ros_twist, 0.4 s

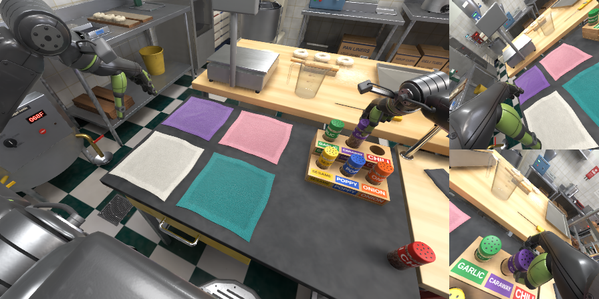R 711 -182 999, 0 0 -100, 100 -1 0, 37, tips 15 20 124, 24 72 125, 7 72 125, -10 42 56, -22 41 51. L 380 416 1128, 0 0 -100, -100 0 0, 96, tips 15 12 123, 21 -106 124, 4 -106 125, -13 -107 122, -28 -104 102. Base. Head 25 48. Camera 95 35 1413, 60 28 -75, 42 -91 0

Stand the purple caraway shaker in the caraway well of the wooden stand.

right_twist: {linear: {x: -0.001, y: -0.001, z: -0.024}, angular: {x: 0.00, y: 0.00, z: 0.00}}
right_gripper: {position: 0.022}
right_thumb: {thumb_x: 0.000, thumb_y: 0.000, thumb_z: 0.000}
right_index: {index_x: 0.000, index_y: 0.000, index_z: 0.000}
right_middle: {middle_x: 0.000, middle_y: 0.000, middle_z: 0.000}
right_ring: {ring_x: 0.000, ring_y: 0.000, ring_z: 0.000}
right_little: {little_x: 0.000, little_y: 0.000, little_z: 0.000}
left_twist: {linear: {x: 0.000, y: 0.000, z: 0.000}, angular: {x: 0.00, y: 0.00, z: 0.00}}
left_gripper: {position: 0.096}
left_thumb: {thumb_x: 0.000, thumb_y: 0.000, thumb_z: 0.000}
left_index: {index_x: 0.000, index_y: 0.000, index_z: 0.000}
left_middle: {middle_x: 0.000, middle_y: 0.000, middle_z: 0.000}
left_ring: {ring_x: 0.000, ring_y: 0.000, ring_z: 0.000}
left_little: {little_x: 0.000, little_y: 0.000, little_z: 0.000}
cmd_vel: {linear: {x: 0.000, y: 0.000}, angular: {z: 0.000}}
head: {pan: 0.00, tilt: 0.00}
